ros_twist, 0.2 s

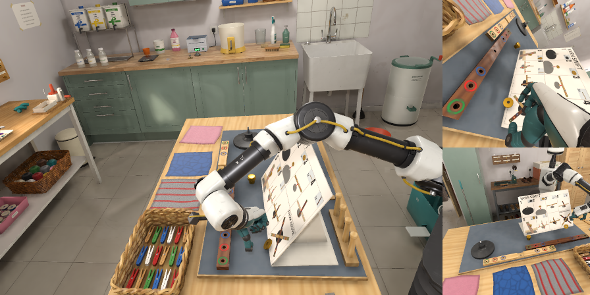R 348 -522 103, -12 30 -95, -90 -44 -3, 29, tips 16 17 107, 16 77 107, 6 44 74, -10 40 66, -21 39 60. Base. Camera 793 -138 770, -58 -63 -51, -69 72 -10

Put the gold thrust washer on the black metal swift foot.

twist: {linear: {x: -0.081, y: -0.042, z: -0.054}, angular: {x: 0.36, y: 0.27, z: 0.52}}
gripper: {position: 0.030}
thumb: {thumb_x: 0.000, thumb_y: 0.000, thumb_z: 0.000}
index: {index_x: 0.000, index_y: 0.000, index_z: 0.000}
middle: {middle_x: 0.000, middle_y: 0.000, middle_z: 0.000}
ring: {ring_x: 0.000, ring_y: 0.000, ring_z: 0.000}
little: {little_x: 0.000, little_y: 0.000, little_z: 0.000}
cmd_vel: {linear: {x: 0.000, y: 0.000}, angular: {z: 0.00}}
